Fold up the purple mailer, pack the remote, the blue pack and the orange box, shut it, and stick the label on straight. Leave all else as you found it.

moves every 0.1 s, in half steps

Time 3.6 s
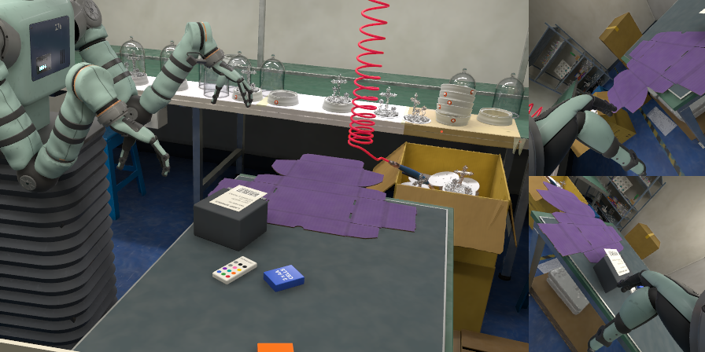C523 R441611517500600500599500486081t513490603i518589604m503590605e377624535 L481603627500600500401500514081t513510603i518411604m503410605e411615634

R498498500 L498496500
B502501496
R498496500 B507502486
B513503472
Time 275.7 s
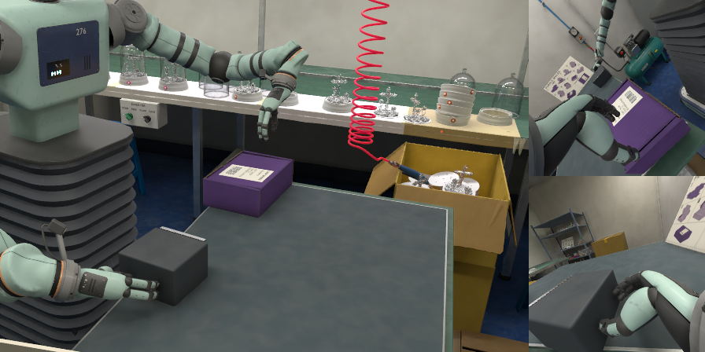C523 R453635448543547577587500452043t511512604i517568605m503567605e358581456 L508610582500600499539501592058t513496605i518426605m503426605e472585655

R513498535t505498501
R515498534i503499500
R515500534t506497501
R515498536
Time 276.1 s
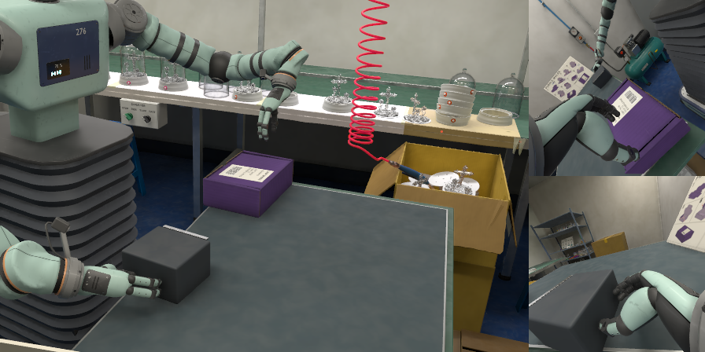C523 R454635450543547577587500451043t511512604i517568605m503567605e357581456 L508610582500600499539501592058t513496605i518426605m503426605e472585655

R515498536
R515498536502500498500t506497501i503498501
R513498537t507497501
R513498539
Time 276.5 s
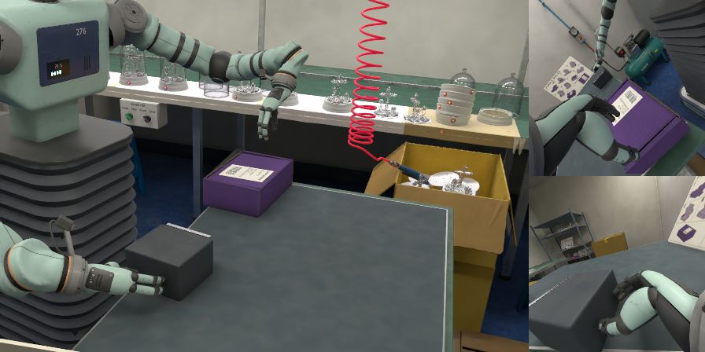C523 R455635452543547577587500451043t512512605i518568605m503567605e357582456 L508610582500600499539501592058t513496605i518426605m503426605e472585655

R515498538500500500500t507497500
R515498538
R515498538t507497500
R515498538
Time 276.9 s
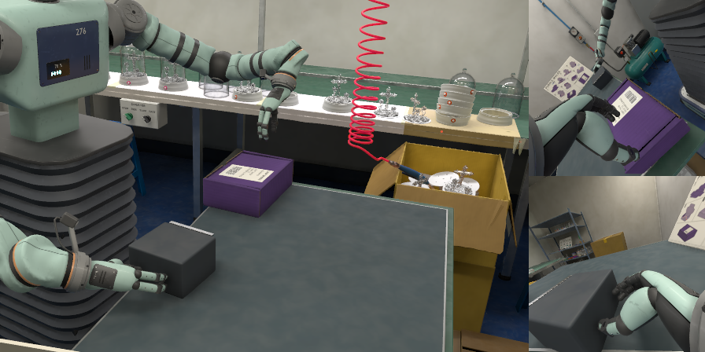C523 R456635454544547576586500450043t512511604i518568606m503567605e356582456 L508610582500600499539501592058t513496605i518426605m503426605e472585655

R515498536
R515498536t508497500i502499500
R515496538502498498500
R515496538
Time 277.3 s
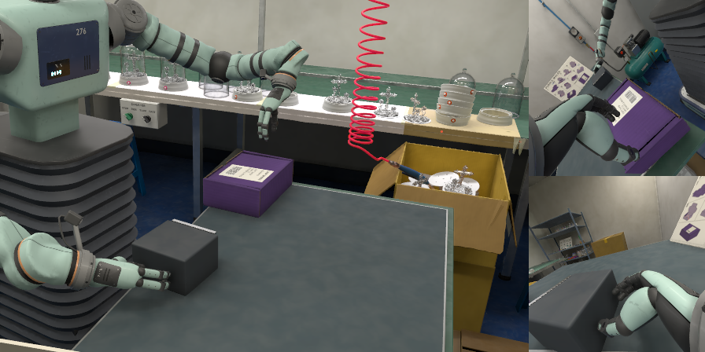C523 R457636456545547576586500449044t512511604i518567605m503567605e356582456 L508610582500600499539501592058t513496605i518426605m503426605e472585655

R515496536500498500500
R513496537
R513496537
R515496536t508499501
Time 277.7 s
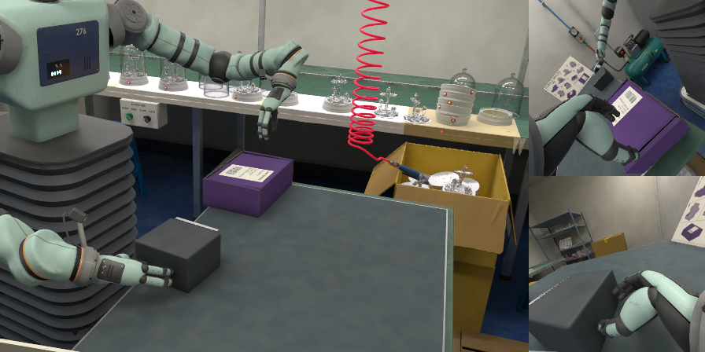C523 R458636458545548576586500449044t512510604i518567605m503567605e356582456 L508610582500600499539501592058t513496605i518426605m503426605e472585655

R515496536502498500500
R515496536i502500501
R515496536
R515496536
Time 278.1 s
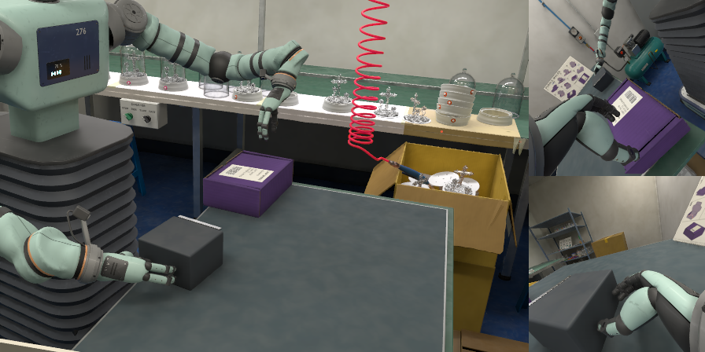C523 R459635460545547576586500449044t512510605i518566605m503567605e357582456 L508610582500600499539501592058t513496605i518426605m503426605e472585655

R515498536t509500500i502501500
R515498536
R515496536500500500500i502502500
R515496536
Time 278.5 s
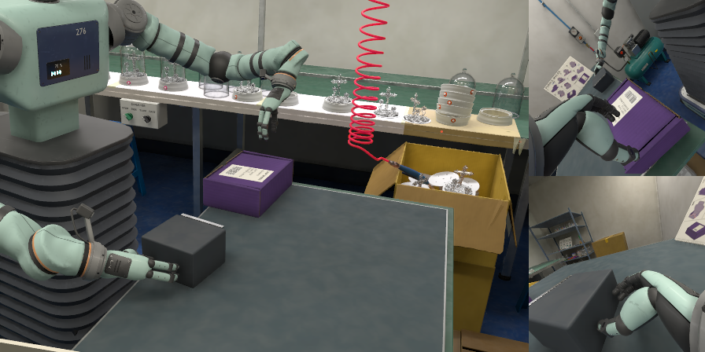C523 R460635462545548575586500448044t512510605i518567605m503567605e357582456 L508610582500600499539501592058t513496605i518426605m503426605e472585655

R515496536
R515496534i502502501
R515496534t509501500
R515496534
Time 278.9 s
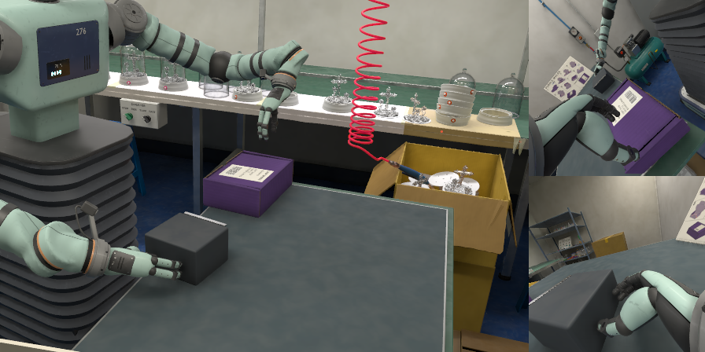C523 R461635464546548575585500448044t512510604i518567605m503567605e357583456 L508610582500600499539501592058t513496605i518426605m503426605e472585655

R515496536
R515496536
R517496536502500500500
R517496534
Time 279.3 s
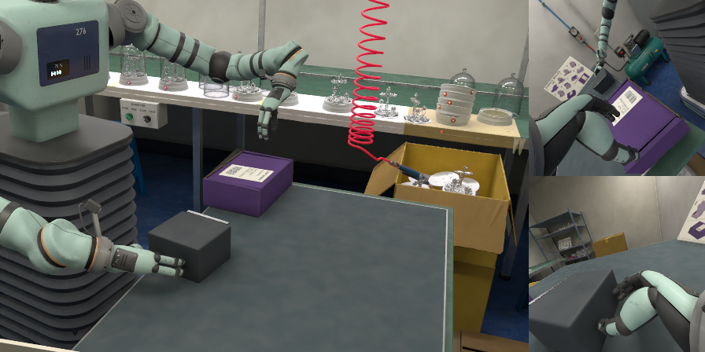C523 R462636467546548575585500447044t512511604i518568605m503567605e358583457 L508610582500600499539501592058t513496605i518426605m503426605e472585655

R515496534
R515496536
R517496536t510500501
R517496534
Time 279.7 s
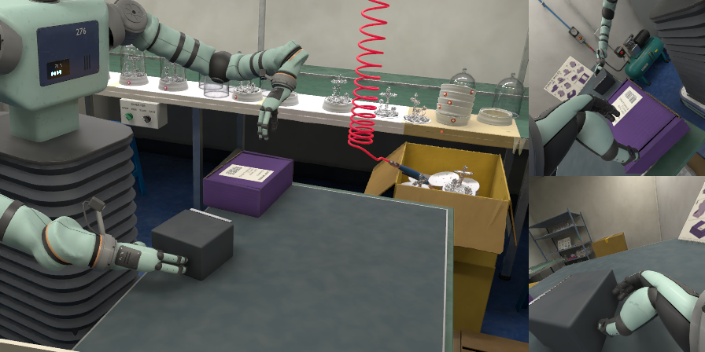C523 R463636469547547575585500447044t512511604i518568605m503567605e358583457 L508610582500600499539501592058t513496605i518426605m503426605e472585655

R515496534
R515496536
R515496536t510501500
R515496534
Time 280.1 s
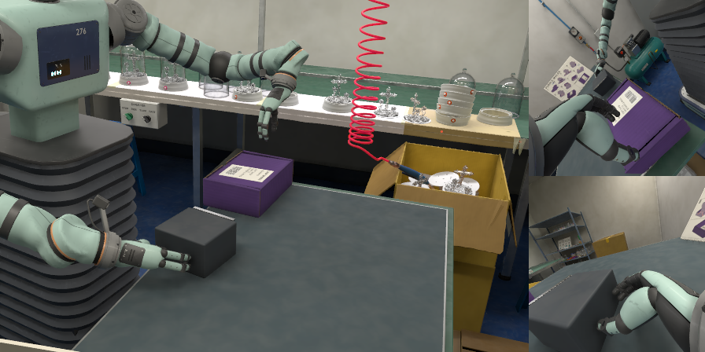C523 R464635471546548575585500447044t513511605i518567605m503567605e359584457 L508610582500600499539501592058t513496605i518426605m503426605e472585655

R515496534502500500500i501502500
R515496534t509500499
R515496532
R515496532
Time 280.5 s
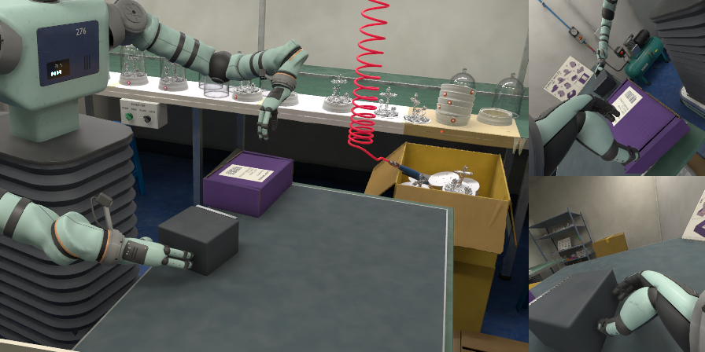C523 R465635473547547574585500447044t513511604i518568605m503567605e359584457 L508610582500600499539501592058t513496605i518426605m503426605e472585655

R515496532
R515496534i502501501
R515496534502498500500
R515496534t509501500
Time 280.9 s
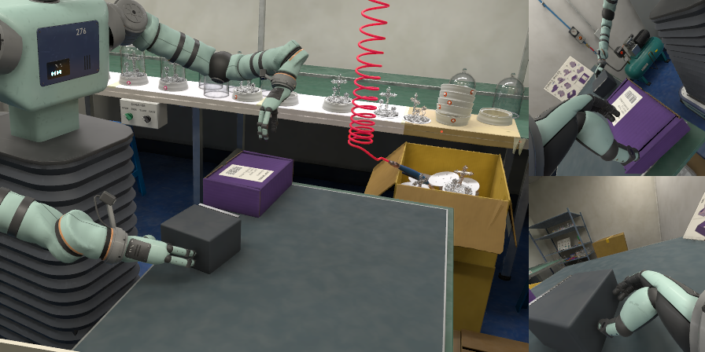C523 R466635475548547574584500446044t513511604i517568605m503567605e360585457 L508610582500600499539501592058t513496605i518426605m503426605e472585655

R515496534
R517496534
R517496534t510501501
R515496534500500500500
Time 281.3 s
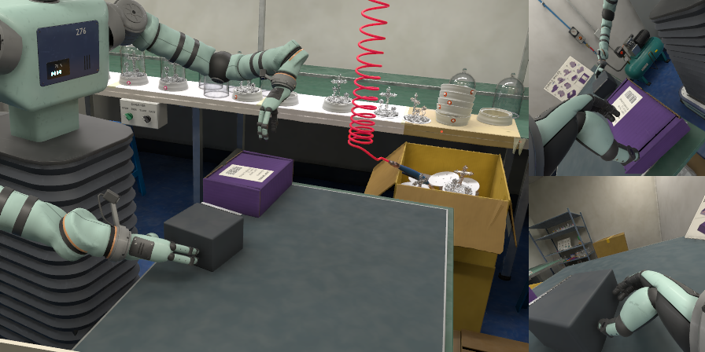C523 R467636477548547574584500446044t513511604i517568605m503567605e361585458 L508610582500600499539501592058t513496605i518426605m503426605e472585655

R515496534
R517496534
R517496534
R515496534
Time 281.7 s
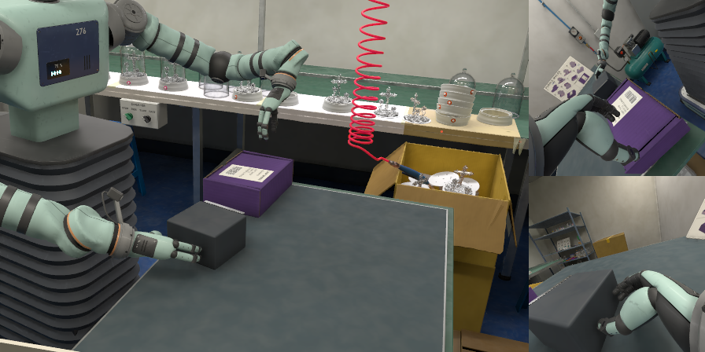C523 R469635479548547574584500446044t513511605i517568605m503567605e362585458 L508610582500600499539501592058t513496605i518426605m503426605e472585655

R515496534t509501500
hold
hold
Ri503500501
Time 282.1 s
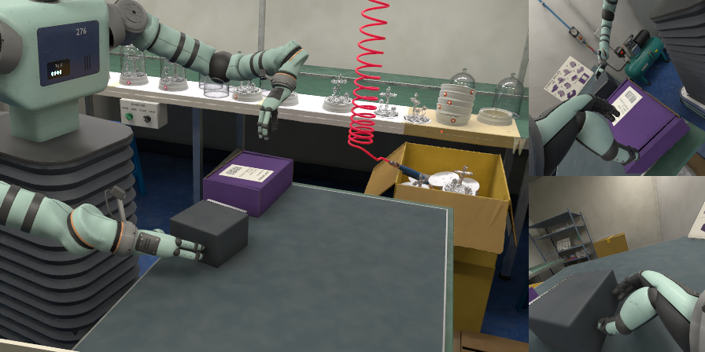C523 R469636481548547574584499445044t513511605i518568605m503567605e362585458 L508610582500600499539501592058t513496605i518426605m503426605e472585655

Ri503500500
R507496519t508500500
hold
Ri501499500
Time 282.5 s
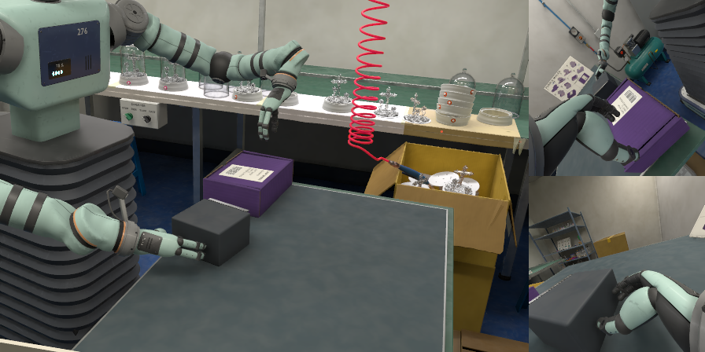C523 R470636482548547574584500446044t515512605i519568605m503567605e363586458 L508610583500600499539501592058t513496605i518426605m503426605e472585655

Rt506500500
R504494512502500500500
Rt505500500
Ri500499500
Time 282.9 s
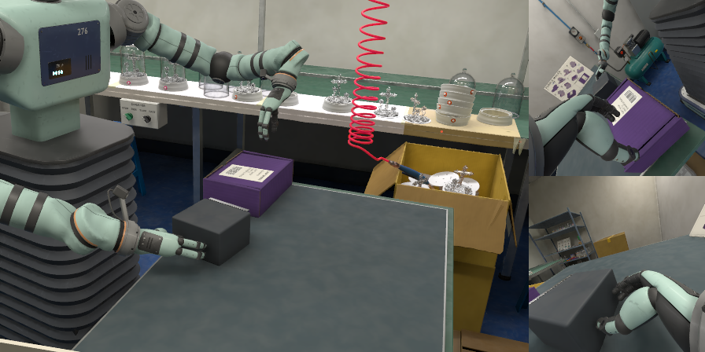C523 R470636482548547574584500446044t515511605i519568605m503567605e363586459 L508610583500600499539501592058t513496605i518426605m503426605e472585655

Rt504500500i500499500
hold
Ri500499500
Rt503500499
R503496510
R506496513t502500500
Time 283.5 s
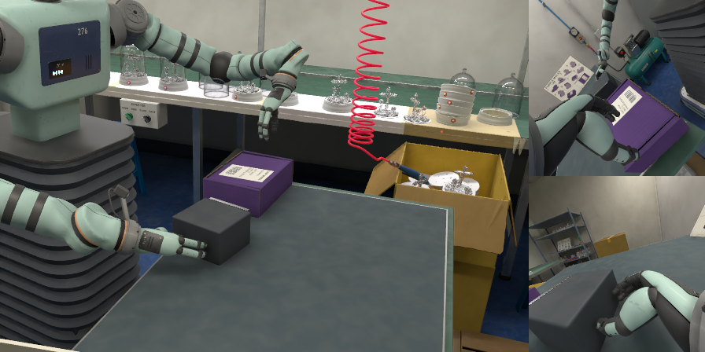C523 R470636483548547574584500445044t515510604i518567605m503567605e363586459 L508610583500600499539502592058t513496605i518426605m503426605e472585655

R506496517
R507496519
R509496521t502501500
R509496523500500500500t501501500
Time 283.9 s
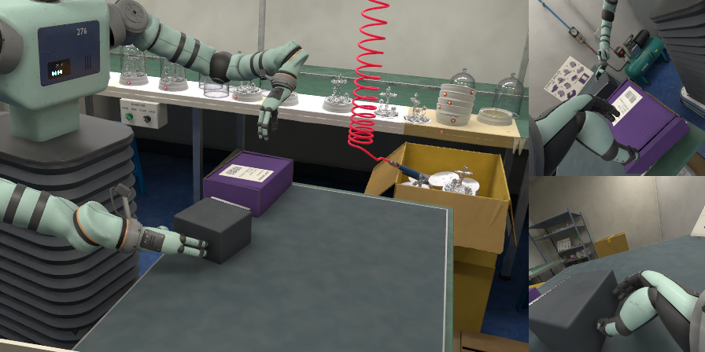C523 R471635484548547574584500445044t514511604i517567605m503567605e364586459 L508610582500600499539501592058t513496605i518426605m503426605e472585655

R511496525
R511498525i501499501
R512498527
R512498529t501501501
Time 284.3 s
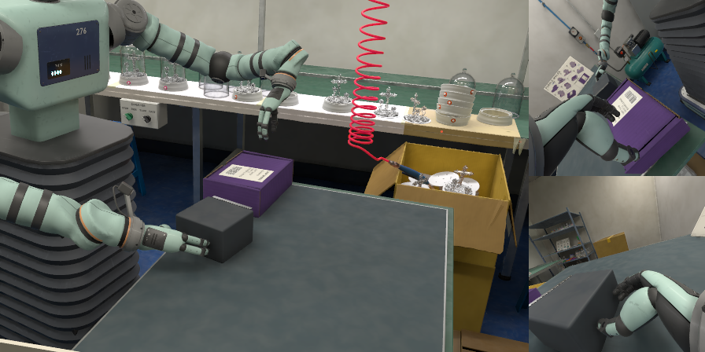C523 R472635485549547573583500444044t513511604i517567606m503567605e365586459 L507610582500600499539501592058t513496605i518426605m503426605e472585655

R512498531
R514498530i502499500
R515498532500500500500
R515500534i503499500
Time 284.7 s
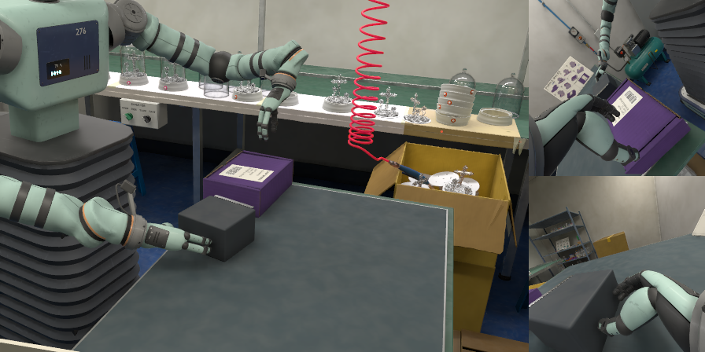C523 R473635486549547573583501444043t512512604i517568606m503567605e366585459 L508610582500600499539501592058t513496605i518426605m503426605e472585655

R515500534
R515500536i503498500
R515500536
R517500538500500498500t502499501
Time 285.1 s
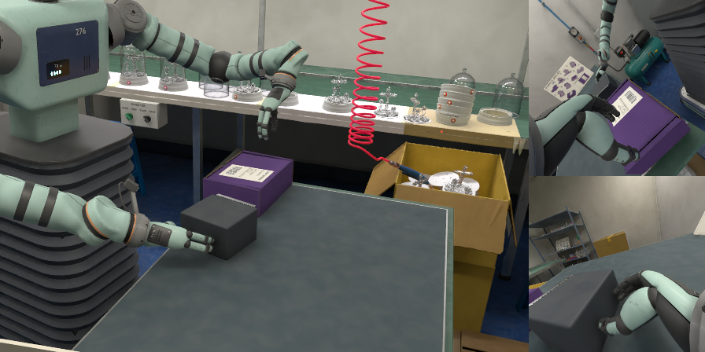C523 R474635488549547573583501444043t512512604i517569605m503567605e367586459 L507610582500600499539501592058t513496605i518426605m503426605e472585655

R517498538i503497500
R517498538t503498501
R517500538
R516500540t503498500i503497500
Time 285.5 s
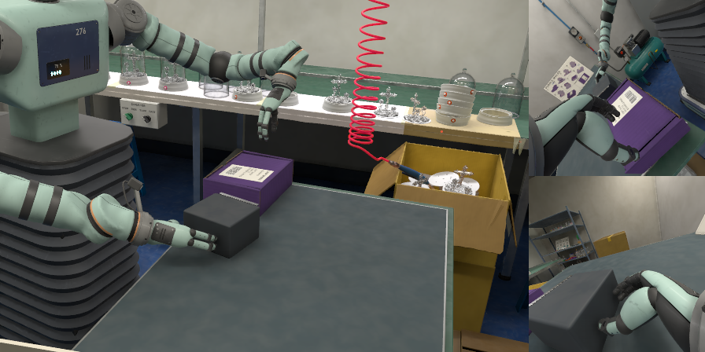C523 R475635490549547573583501444043t512512605i517568605m503567605e368586459 L508610582500600499539501592058t513496605i518426605m503426605e472585655

R516498540
R516498540500500498500t503498500
R513498537500500498500
R510498531i504496500
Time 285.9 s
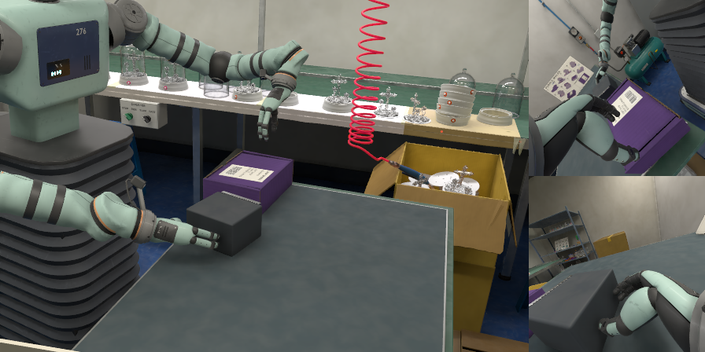C523 R476635492550547573582501443043t512512604i517568605m503567605e369586460 L508610582500600499539501592058t513496605i518426605m503426605e472585655

R500496512t504498500
R486492490
R483490482t502498500
R488494486t498500500i498500500
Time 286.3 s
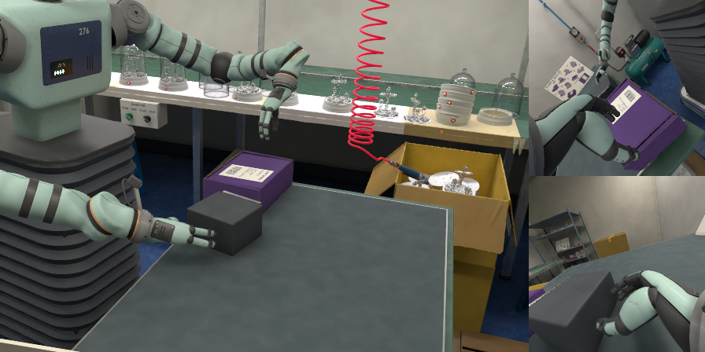C523 R474634490549547573583500444043t515510604i521565605m503567605e367586459 L508610584499600498539502592058t513496605i518426605m503426605e472585655

Ri497502500
R497498496t498501500i497503500
Rt499501500
hold
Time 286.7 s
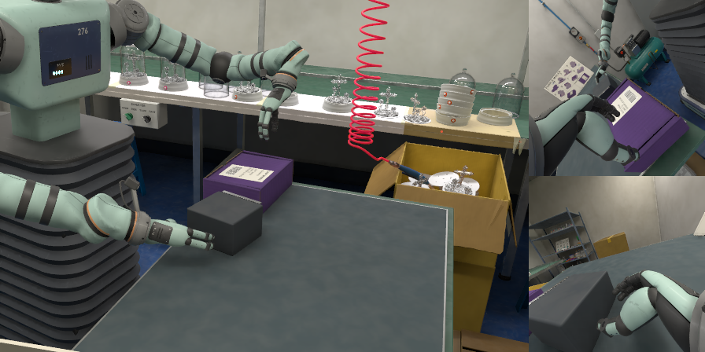C523 R474635489550547573583500444044t513511604i518567605m503567605e366586459 L508610583499600499539502592058t513496605i518426605m503426605e472585655

Rt499499500i500502500m500502500 Lt500502500i500498500m500498500
R493488495t500493500i500507500m500507500 L495490511t500507500i500492500m500492500
R488478486t500488500i500513500m500513500 L493482521t500512499i500487499m500487500
R486472484t500484500i500516500m500516500 L491478525t500512499i500488499m500487500
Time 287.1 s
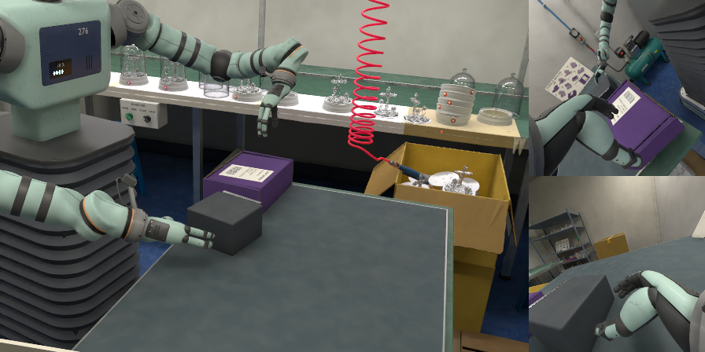C523 R472632487550547573583500444062t513502605i518577605m503577605e365584458 L507608586500600498539502592077t513505604i518415605m503416605e471584657

R486472484t500484499i500514499m500515500 L491476525m500492500
R487472482i500509499 L492476527
R487472482 L492478527
R488474484 L493478525
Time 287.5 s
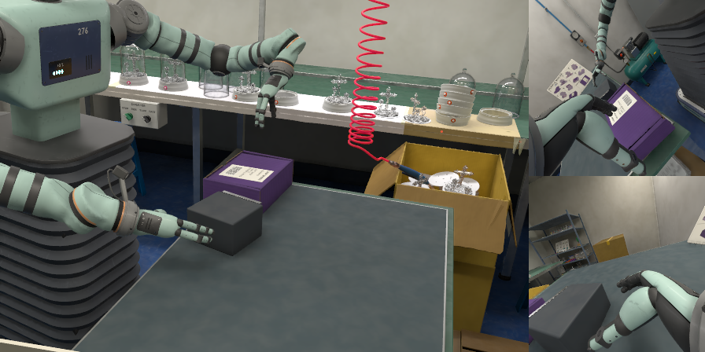C523 R470626483550547573583500444081t513490603i518589604m503589605e362579455 L506603591500600498539502592081t513510603i518411604m503410605e470581662

R488474484 L491478525
R486472484 L491478525
R485472482 L493476525
R487472482 L494484517
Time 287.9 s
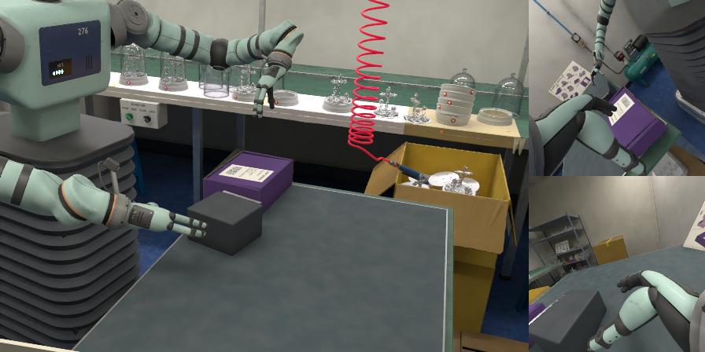C523 R467621479550547573583500444081t513489603i518589604m503589605e359573453 L505599597500600498539502592081t513510603i518411604m503410605e469577667

R488472484
R487474482 L498498502
R487474482
R488472484
